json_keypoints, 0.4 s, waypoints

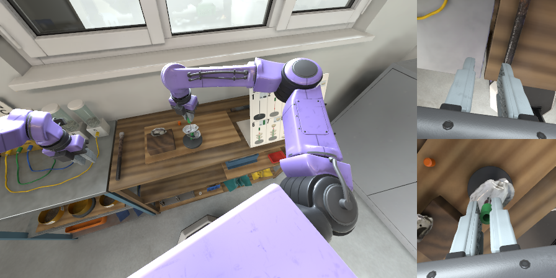R 534 -172 187, 14 -15 -98, -75 -66 -1, 14. L 564 252 136, 5 0 -100, -22 -98 -1, 29. Camera 114 -35 620, 51 -29 -81, -48 -87 0
{"right": {"points": [517.5, -153.3, 304.5, 547.3, -160.3, 187.2, 521.4, -183.0, 187.0]}, "left": {"points": [557.9, 252.2, 256.3, 558.3, 228.5, 136.1, 569.0, 276.1, 136.7]}}

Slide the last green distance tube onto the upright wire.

{"right": {"points": [516.7, -154.2, 286.9, 544.8, -162.4, 169.5, 522.0, -182.4, 169.4]}, "left": {"points": [557.9, 252.1, 256.0, 558.3, 228.5, 135.8, 569.0, 276.0, 136.4]}}
